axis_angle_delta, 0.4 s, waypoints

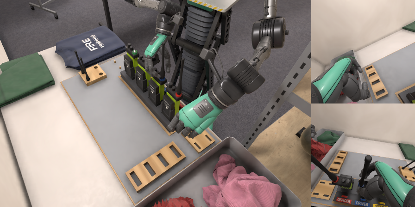R 416 92 232, 6 48 -88, 88 -44 -18, 30, tips 15 24 124, 24 67 125, 7 70 125, -10 40 61, -21 39 55. L 585 294 272, -7 -26 -96, -96 27 0, 18, tips 17 -24 107, 17 -70 108, 6 -43 74, -10 -40 66, -22 -39 60. Base. Camera 888 441 786, -48 -39 -79, -63 78 0

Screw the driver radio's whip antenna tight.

right position: 0.3 -0.1 0.1; rotation: 0.01 0.00 1.00 48.1; gripper: 2.6; thumb: 0.1 0.3 0.0; index: 0.0 0.0 0.0; middle: 0.0 -0.2 0.0; ring: 0.0 0.0 0.2; little: 0.0 0.0 0.3
left position: 0.0 0.0 0.0; gripper: 1.8; thumb: 0.0 0.1 0.0; index: 0.0 0.0 0.0; middle: 0.0 0.0 0.0; ring: 0.0 0.0 0.0; little: 0.0 -0.1 -0.1
base: 0.0 0.0 0.0
